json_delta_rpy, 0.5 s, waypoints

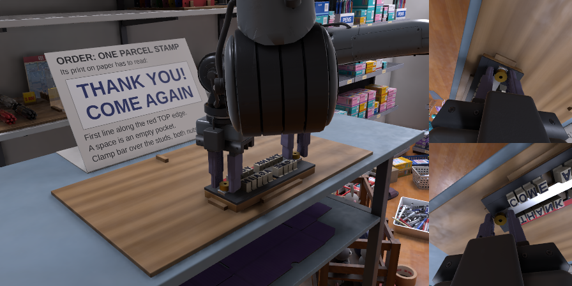R 224 -117 852, 0 0 -100, 36 93 0, 28. L 230 96 852, 0 0 -100, 97 22 0, 28. Base. Camera -245 574 1177, 68 -65 -34, -70 -72 -3

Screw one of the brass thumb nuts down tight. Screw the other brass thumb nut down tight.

{"right": {"position": {"x": 1.0, "y": -0.2, "z": 0.0}, "rotation": {"roll": 0.0, "pitch": 0.1, "yaw": 60.4}, "grip": 0.01}, "left": {"position": {"x": 1.4, "y": 0.6, "z": 0.1}, "rotation": {"roll": 0.2, "pitch": -0.2, "yaw": 60.4}, "grip": 0.00}}
